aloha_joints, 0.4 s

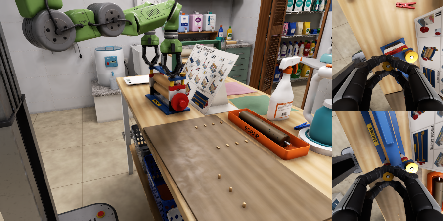R joints -25 7 78 16 44 -125 85, 533 12 191, 0 0 -100, 96 -28 0, 0, tips 19 -5 147, 18 3 146, -18 5 147, -18 -2 145. L joints 8 -10 88 26 133 132 -79, 523 262 190, 0 -1 -100, 92 -38 0, 0, tips 19 2 145, 18 -8 147, -18 -2 145, -18 9 147. Torso joints 842. Base. Camera 147 -877 443, 34 85 -40, 93 -38 -1
[0.148, -0.181, 1.540, 0.460, 2.314, 2.295, -1.374, 0.00, 0.019, 0.002, 0.145, 0.018, -0.008, 0.147, -0.018, -0.002, 0.145, -0.018, 0.009, 0.147, -0.434, 0.115, 1.365, 0.278, 0.764, -2.187, 1.484, 0.00, 0.019, -0.005, 0.147, 0.018, 0.003, 0.146, -0.018, 0.005, 0.147, -0.018, -0.002, 0.145, 0.842, 0.000, 0.000, 0.000]

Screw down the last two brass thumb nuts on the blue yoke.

[0.149, -0.189, 1.646, 0.303, 2.375, 2.196, -2.219, 0.00, 0.018, 0.000, 0.143, 0.018, 0.003, 0.141, -0.018, 0.004, 0.141, -0.018, -0.002, 0.142, -0.432, 0.107, 1.380, 0.263, 0.756, -2.173, 2.386, 0.00, 0.018, -0.001, 0.144, 0.018, -0.001, 0.143, -0.018, -0.001, 0.143, -0.018, 0.000, 0.143, 0.843, 0.000, 0.000, 0.000]
